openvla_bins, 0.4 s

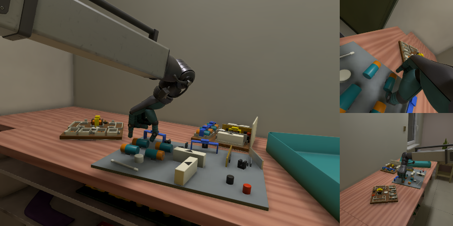R -92 72 682, -6 98 17, -94 -12 32, 36, tips 15 9 122, 15 85 123, 6 36 87, -8 31 78, -18 32 70. Base. Camera 244, 6 -98 -18

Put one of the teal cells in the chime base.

127 135 129 128 128 128 99 128 128 128 128 128 128 128 128 128 128 128 128 128 128 128 128 128 128
